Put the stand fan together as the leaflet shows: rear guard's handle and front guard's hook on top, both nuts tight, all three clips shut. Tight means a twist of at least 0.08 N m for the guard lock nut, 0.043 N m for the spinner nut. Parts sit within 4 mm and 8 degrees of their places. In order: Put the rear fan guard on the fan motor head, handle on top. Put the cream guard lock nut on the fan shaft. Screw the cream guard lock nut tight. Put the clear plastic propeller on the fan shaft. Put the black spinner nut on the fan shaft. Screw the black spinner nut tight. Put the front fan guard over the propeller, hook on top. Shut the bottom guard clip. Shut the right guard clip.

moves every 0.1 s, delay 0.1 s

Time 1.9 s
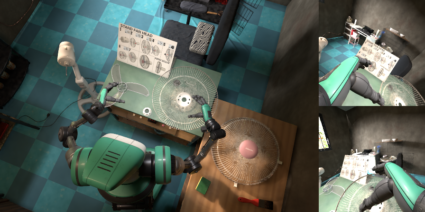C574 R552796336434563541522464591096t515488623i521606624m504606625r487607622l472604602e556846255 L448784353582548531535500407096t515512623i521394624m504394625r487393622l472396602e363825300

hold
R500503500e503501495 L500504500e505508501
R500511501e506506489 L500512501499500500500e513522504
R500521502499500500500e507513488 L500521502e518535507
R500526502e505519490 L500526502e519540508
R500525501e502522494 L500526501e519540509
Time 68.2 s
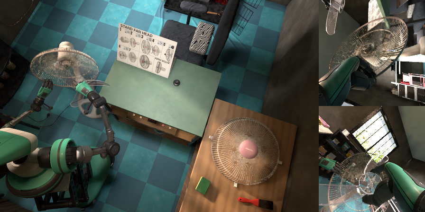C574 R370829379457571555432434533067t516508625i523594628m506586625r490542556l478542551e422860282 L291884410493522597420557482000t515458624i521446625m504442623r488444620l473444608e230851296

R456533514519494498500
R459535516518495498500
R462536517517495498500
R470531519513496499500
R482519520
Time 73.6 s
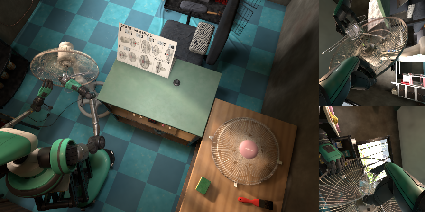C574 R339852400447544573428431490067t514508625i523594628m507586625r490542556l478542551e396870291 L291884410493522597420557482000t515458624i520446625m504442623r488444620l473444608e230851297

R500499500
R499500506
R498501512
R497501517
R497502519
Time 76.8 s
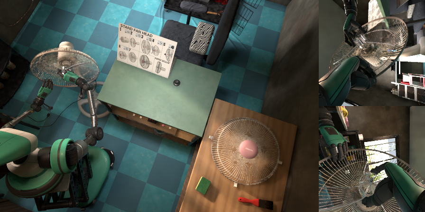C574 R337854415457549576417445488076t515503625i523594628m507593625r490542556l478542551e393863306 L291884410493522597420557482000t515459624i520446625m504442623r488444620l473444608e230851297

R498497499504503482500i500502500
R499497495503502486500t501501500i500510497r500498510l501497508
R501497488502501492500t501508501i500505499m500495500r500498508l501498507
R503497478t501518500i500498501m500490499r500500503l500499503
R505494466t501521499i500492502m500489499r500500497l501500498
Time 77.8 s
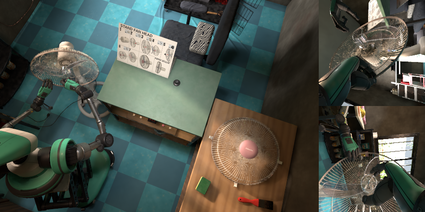C574 R351851397475564573406465498073t515504625i523592626m506592626r490540565l479538558e411862294 L291884410493522597420557482000t515459624i520447625m504442623r488444620l473444608e230851297

R562497491478510502500t500498500l500501501
R563497491478512503500
R563497492478513503500
R563498492478515503500
R563498492479517503500e518484494
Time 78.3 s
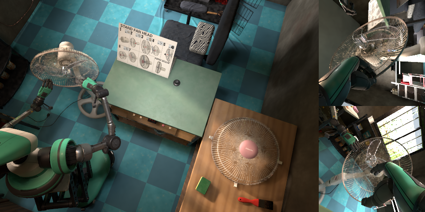C574 R384850391484586548411466532078t515500624i523593626m506594625r490540566l479539559e425853290 L291884410493522597420557482000t515459624i520447625m504442623r488444620l473444608e230851297

R563498491481519503500
R563498492482520504500
R563499492483521504500
R563499491485522505500
R563498491486524505500
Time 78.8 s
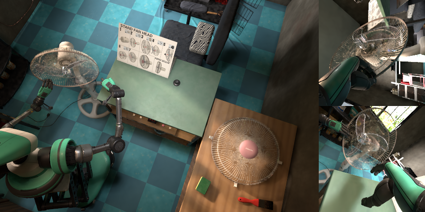C574 R418850386489597522433477570078t515500624i523593626m506594625r490540566l479539559e434845287 L291884410493522597420557482000t515459624i520447625m504442623r488444620l473444608e230851297

R564499491487525505500
R564499491488526506500
R564499490490526506500
R564499490492527506500
R564500490493528507500
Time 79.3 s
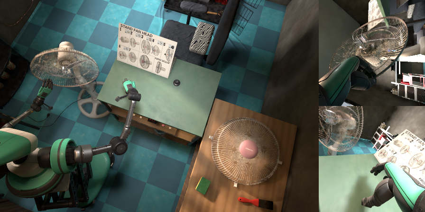C574 R452849381484599507475489596078t515500624i523593626m506594625r490540566l479539559e440838284 L291884410493522597420557482000t515459624i520447625m504442623r488444620l473444608e230851297

R563500490494529507500
R563499490496529507500
R562499489498529507500
R562500489499529507500
R561500489501530507500
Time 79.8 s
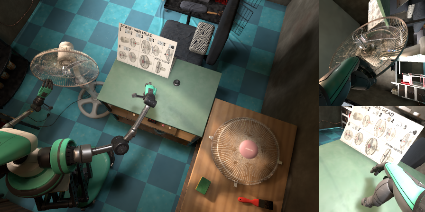C574 R484849375474596510528497596078t515500624i523593626m506594625r490540566l479539559e443831283 L291884410493522597420557482000t515459624i520447625m504442623r488444620l473444608e230851297

R560500489502530507500
R558500490503529508500
R557500491504529507500
R545499492504523505500
R523499496503512502500e502487504
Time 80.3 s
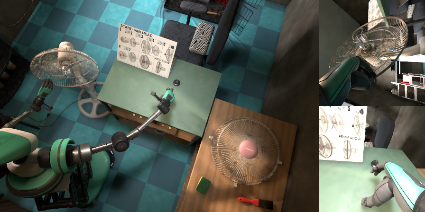C574 R514849370471591529572501569078t515500624i523593626m506594625r490540566l479539559e445820288 L291884410493522597420557482000t515459624i520447625m504442623r488444620l473444608e230851297

R507500499
hold
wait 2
R500499500
L499499499
L498499498 B501498500
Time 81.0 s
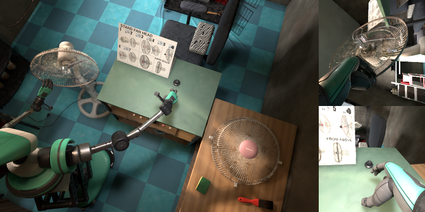C574 R518849370472590533577500564078t515500624i523593626m506594625r490540566l479539559e446817288 L291884410493522597420557482000t515459624i520447625m504442623r488444620l473444608e230850297

L497499497 B503497500
L496499495 B504496500
L494499495 B504495500
L493499494 B505493500
L492499492 B506492500
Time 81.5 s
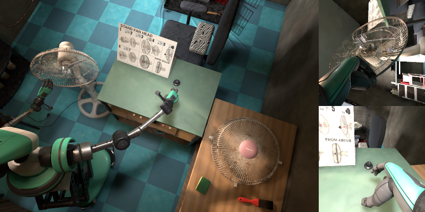C574 R519849371472590533577500564078t515500624i523593626m506594625r490540566l479539559e447817290 L291884410494522597420557482000t515459624i520446625m504442623r488444620l473444608e230850297

L491499491 B507491500
L491499491 B508490500
L490499490 B509489501
L489499490i499519491r499501499 B509489501
L488499489 B509488500
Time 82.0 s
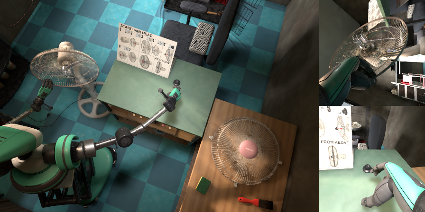C574 R524849376472590533576500564078t515500624i523593626m506594625r490540566l479539559e452817295 L291884410493522597420557482000t515458624i520446625m504442623r488444620l473444608e230849297

L487499489 B510487500
L488499488 B510487500
L488499488r500500501 B510487500
L487499488 B511487500
L487500488 B511487500
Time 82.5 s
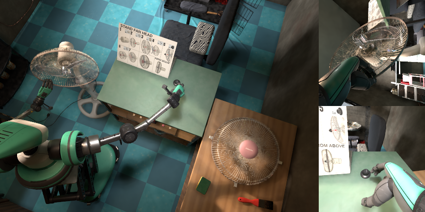C574 R530849382472590533576500564078t515500624i523593626m506594625r490540566l479539559e458817300 L291884410493522597420557482000t515458624i521446625m504442623r487444620l473444608e230847298

L488500489r500501500 B510487500
L488500489 B510487500
L489500489 B510488500
L489500489 B510488500
L490500490 B509489500
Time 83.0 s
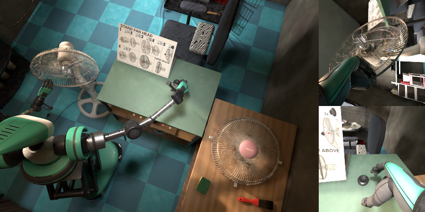C574 R536849388472590533576500564078t515500624i523593626m506594625r490540566l479539559e464817307 L291884410493522597420557482000t515458624i521446625m504442623r487444620l473444608e231844299

L490500491 B508489500
L491500492 B507490500
L492500492 B507491500
L494500493 B506493500
L495500495 B505494500
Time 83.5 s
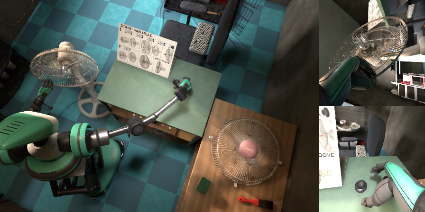C574 R541849393472590533576500565078t515500624i523593626m506594625r490540566l479539559e469817311 L291884410493522597420557481000t515458624i521446625m504442623r487444620l473444608e233842300

L496500496 B504495500
L496500497 B503496500
L498500498 B502497500
L499500499
hold
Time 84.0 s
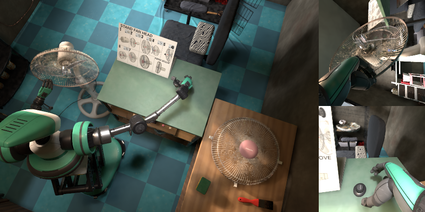C574 R544849395472590533576500565078t515500624i523593626m506594625r490540566l479539559e472817314 L291884410493522597420557481000t515458624i521446625m504442623r487444620l473444608e234840301

hold
R494506505t500503500i500498500m500497500 L500499500
R489514510500501500500t500505500i500497500m500495500
R486518513i500497500m500495500 L500499500
R487516512t500504500i500496500m500495500
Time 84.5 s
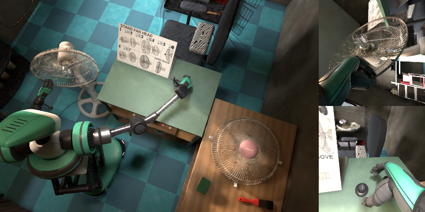C574 R541852397472590533577500564074t515503624i523592626m506591625r490540566l479539559e471820313 L291884410493522597420557481000t515458624i521446625m504442623r487444620l473444608e234840301

R492518507t500504500m500495500
R497519502t500504500i500496500m500495500
R500518500t500504500i500496500m500495500
R501514500t500504500m500495500
R500508500t500504500i500496500m500495500
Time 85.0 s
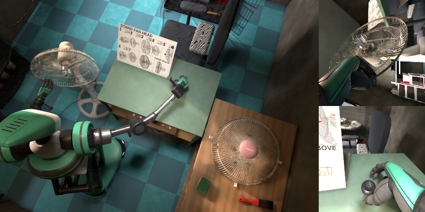C574 R538861400473590533577500564061t515509624i523586626m506583625r490540566l479539559e470825313 L291884410493522597420557481000t515458624i521446625m504442623r487444620l473444608e234840301

Rt500504500i500496500m500495500
Rt500504500i500496500m500495500
Rt500504500i500496500m500495500
Rt500504500i500495500m500495500
Rt500504500i500495500m500495500
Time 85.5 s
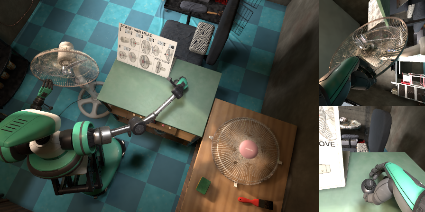C574 R538863400473590533577500564048t515515624i523580626m506575625r490540566l479539559e469826313 L291884410493522597420557481000t515458624i521446625m504442623r487444620l473444608e234840301

Rt500504500i500494500m500495500
Rt500504500i500494500m500495500
Rt500504500i500494500m500495500
Rt500504500i500494500m501495500
Rt500505500i500494500m501495500
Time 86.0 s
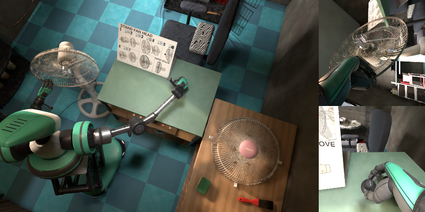C574 R538863400473590533577500564033t515521624i523571626m506567625r490540566l479539559e469826313 L291884410493522597420557481000t515458624i521446625m504442623r487444620l473444608e234840301

Rt500505500i500494500m500495500
Rt500500499i500494500m500499500
Rt500503499i500498499m500498499
Rt501512497i500496498m500495497r500500499l500500499
Rt502520495i499493497m499492496r500500497l500500497
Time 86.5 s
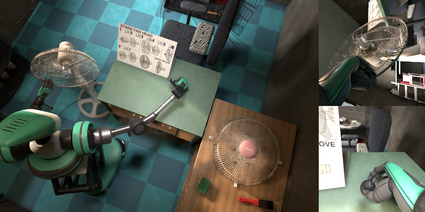C574 R538863400473590533577500564027t515522624i523564626m507563626r490540566l479539559e469826313 L291884410493522597420557481000t515458624i521446625m504442623r487444620l473444608e234840301

Rt502524494i499490497m499489496l501500497
Rr500500497
R500498499r500500497l501501498
R500489499i498489497l501501498
R499480499r500500497l500500498
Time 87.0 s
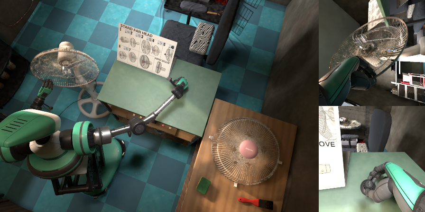C574 R538863400473590533577500564023t515525624i524564625m506563626r490540562l479540556e469826313 L291884410493522597420557481000t515458624i521446625m504442623r487444620l473444608e234840301

R495476496l500500498
R489476492r500501497l500500498
R479476486e500517478
R471477480r500501498l500501498e494527476
R468478475e492528476
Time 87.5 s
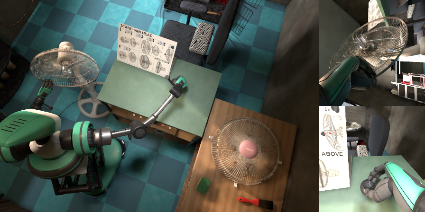C574 R533851398473590533577500564023t515525624i524564625m506563626r490541558l479540553e471828306 L291884410493522597420557481000t515458624i521446625m504442623r487444620l473444608e234840301

R466477474499500500500
R465477474r499501499l500501499
R466478476
R477486484
Rt501521494m500489495r500502499
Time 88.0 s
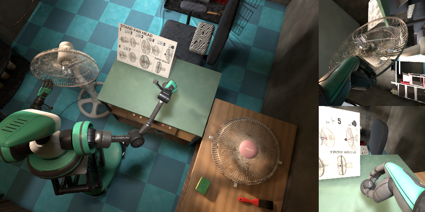C574 R515839385474591533578499563023t515525624i524564625m506563626r490542556l478542551e466841295 L291884410493522597420557481000t515458624i521446625m504442623r487444620l473444608e234840301

hold
R500500500
hold
hold
L502499501 B499502500
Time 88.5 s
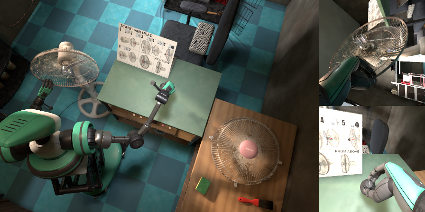C574 R513838384473591533577500564023t515525624i524564625m507563626r490543556l478542550e466841294 L291884410493522597420557481000t515458624i521446625m504442623r487444620l473444608e234840301

L503499503 B498503500
L504499504 B497504500
L505499505 B496505500
L507499506 B495507500
L508499507 B494508500
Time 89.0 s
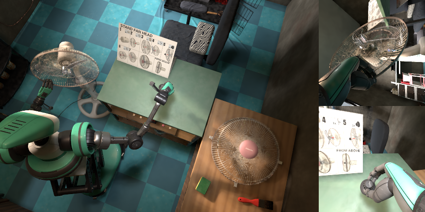C574 R511838382473591533577500564023t515525624i524564625m507563626r490543556l478542550e464841293 L291884410493522597420557481000t515459624i521447625m504442623r487444620l473444608e233841300

L509499508 B493509500
L510499509 B492510500
L510499510 B492511500
L511499510 B492512500
L512499511 B491512500
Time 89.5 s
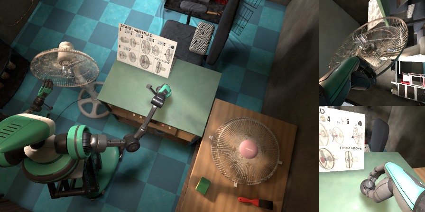C574 R506838378473591533577500564023t515525624i524564625m507563626r490543556l478542550e459841289 L291884410493522597420557481000t515459624i521447625m504442623r487444620l473444608e232844299

L512499512 B490512500
L513499512 B490513500
L514499512 B490514500
L514499512 B490514500
L513499512 B490513500
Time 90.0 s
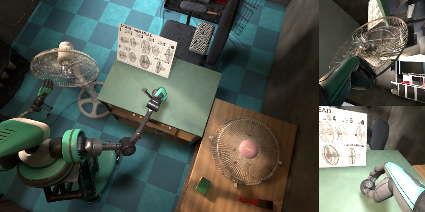C574 R499838372473591533577500564023t515525624i524564625m507563626r490543556l478542550e453841283 L291884410493522597420557481000t515459624i521447625m504442623r487444620l473444608e231847298

L513499512 B490513500
L513499512 B490513500
L513499511 B491513500
L513499511 B491513500
L512499511 B491512500
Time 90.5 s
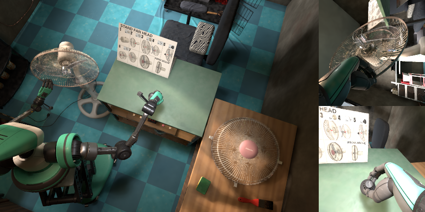C574 R493838366473591533577500564023t515525624i524564625m507563626r490543556l478542550e447841277 L291884410493522597420557481000t515459624i521447625m504442623r487444620l473444608e230849298

L511499510 B492511500
L510499509 B493510501
L509499508t505471485r501501500 B493509501
L508498508 B494508500
L507498506 B495507500
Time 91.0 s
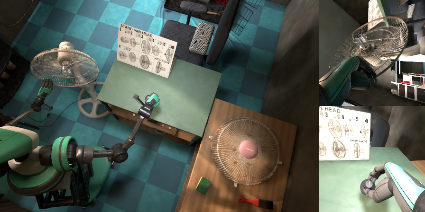C574 R488838362473591533577500564023t515525624i524564625m507563626r490543556l478542550e441841272 L291884410493522597420557481000t515459624i521447625m504442623r487444620l473444608e230851297

L506499505 B495506500
L504499504 B496504500
L503499503 B498503500
Rt503522494 B499502500
L501499501
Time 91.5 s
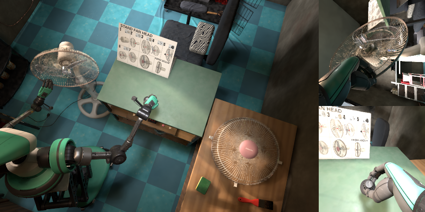C574 R486838360473591533577500564023t515525624i524564625m507563626r490543556l478542550e439841270 L291884410493522597420557481000t515459624i521447625m504443623r488444620l473444608e230851297

hold
hold
R476496505505492493500 L500499500
R452492510509484487500
R442492511511480484500
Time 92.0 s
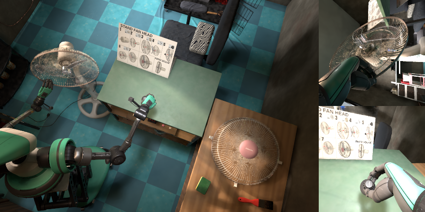C574 R479837361476591535571492570023t516525624i524564625m507563626r490543556l478542550e437843269 L291884410493522597420557481000t515459624i521447625m504443623r488444620l473444608e230851296

R442494511511480484500
R442497512511480484500
R442497512511479484500
R442498512512479484500
R442499512512479484500
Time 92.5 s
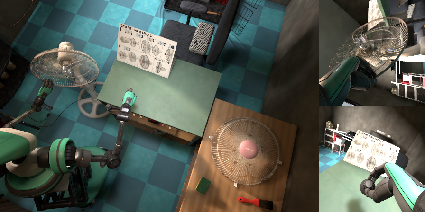C574 R449835368488588546535461585023t516525624i524564625m507563626r490543556l478542550e428855263 L291884410493522597420557481000t515459624i521447625m504443623r488444620l473444608e230851296

R442500512512479484500e489509490
R443501512511480484500
R443503512511480485500t501522493
R443503512512479485500
R443505512512479484500
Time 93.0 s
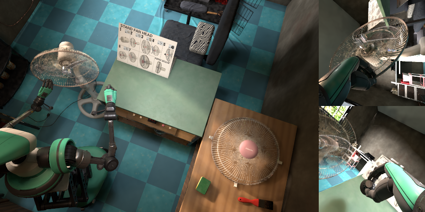C574 R418836375493580560488440579023t516525624i524564625m507563626r490543556l478542550e422860259 L291884410493522597420557481000t515459624i521447625m504443623r488444620l473444608e230851296

R443505512512480484500
R443506513511480485500
R444507513511479485500
R444509513512479484500
R444509512512480484500
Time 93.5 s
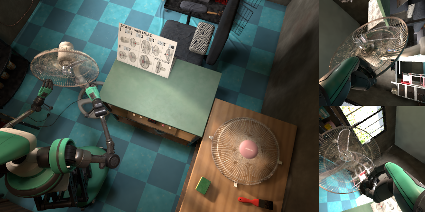C574 R388839382490569572444437553023t515525624i524564625m507563626r490543556l478542550e424858262 L291884410493522597420557481000t515459624i521447625m504443623r488444620l473444608e230851296

R444510513511480484500e509491528
R444511513511479484500e506491534
R444512513512479484500e502492538
R444513513512480484500e495495540
R446514514511480485500e487499541
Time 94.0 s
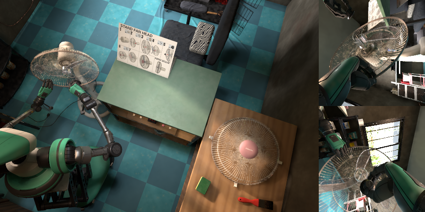C574 R358845389480557579414451514023t515525624i524564625m507563626r490543556l478542550e428854278 L291884410493522597420557481000t515459624i521447625m504443623r488444620l473444608e230851296

R450513514510482486500
R466510517507488491500
R483505518503494496500
R495502512
R499500505
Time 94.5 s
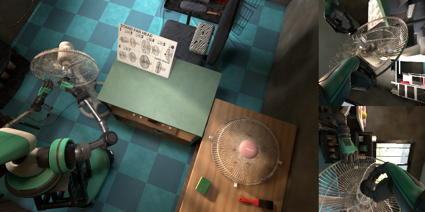C574 R339850397471552581407466488023t515525624i524564625m507563626r490543556l478542550e420854296 L291884410493522597420557481000t515459624i521447625m504443623r488444620l473444608e230851296

hold
hold
R502501503
R504503506501500500500
R503503507
R501501507
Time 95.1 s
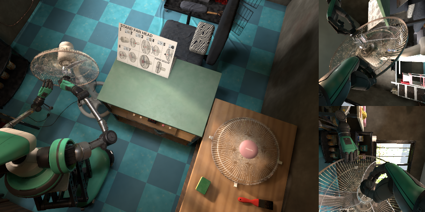C574 R340851399471552581407466488023t515525624i524564625m507563626r490543556l478542550e418854297 L291884410493522597420557481000t515459624i521447625m504443623r488444620l473444608e230851296

R499500506
R499500505
R499500503
R500500502
R500500501
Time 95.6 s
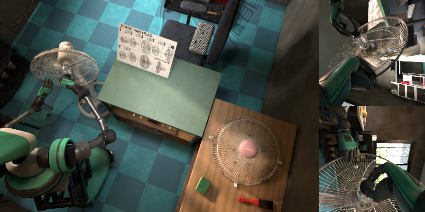C574 R340851402471551581407466488023t515525624i524564625m507563626r490543556l478542550e417854299 L291884410493522597420557481000t515459624i521447625m504443623r488444620l473444608e230851296

hold
hold
hold
R500500502499501503500
R500500505499501506500
R500500506499501509500
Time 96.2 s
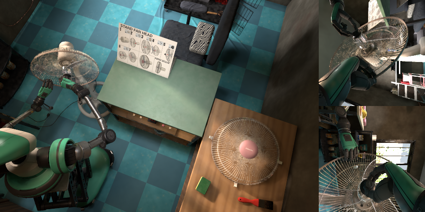C574 R340851403471551581407465489023t515525624i524564625m507563626r490543556l478542550e416855299 L291884410493522597420557481000t515459624i521447625m504443623r488444620l473444608e230851296

R501500506499502510500
R501501504499501507500
R501501503
hold
Rt501521494
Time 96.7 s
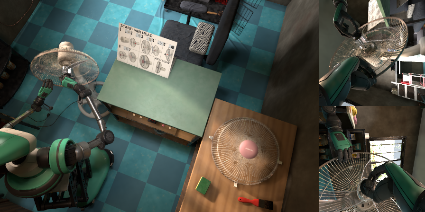C574 R339851405465549580412453491023t516526624i524564626m507563625r490543556l478542550e413858298 L291884410493522597420557481000t515459624i521447625m504443623r488444620l473444608e230851296

Rt500516496i499491497m499491496
Rt500505499i500497499m500497499
Rt500499500i500501500m500501500
Rt500499500i500501500 L500499500
Rt500498500i499502500m500502500
Rt500498500i499502500m500502500
Rt500495500i500507500m500508500r500499501l500499501
